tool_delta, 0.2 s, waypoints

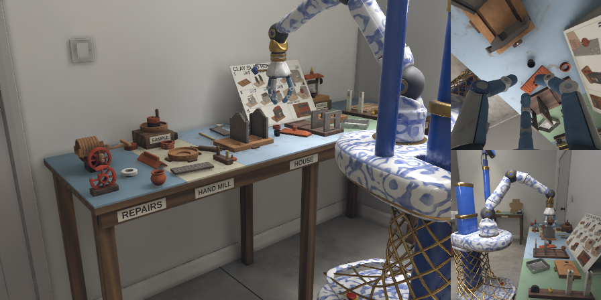R 197 288 1599, 0 100 2, 47 -2 89, 35, tips 0 -25 147, 22 13 147, -22 12 146. Base. Camera 442, -1 29 96, 100 3 0

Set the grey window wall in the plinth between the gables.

R482524503501499481500t500499500i500500500m500500500
